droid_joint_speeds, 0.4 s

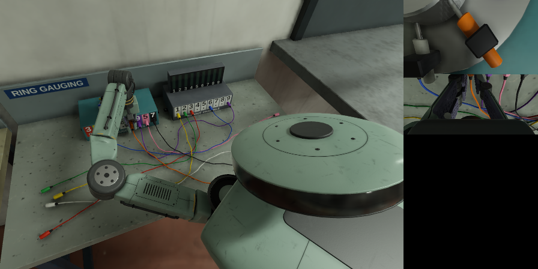R joints -38 106 79 88 -106 -100 -23, 757 -81 57, 0 0 -100, -50 -86 0, 13. Torso joints 584. Base. Camera 168 288 792, 34 -55 -76, -80 -60 8

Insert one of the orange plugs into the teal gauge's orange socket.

[-0.01, 0.00, -0.01, 0.01, 0.00, 0.00, 0.00, 0.81, 0.000, 0.000, 0.000, 0.000]
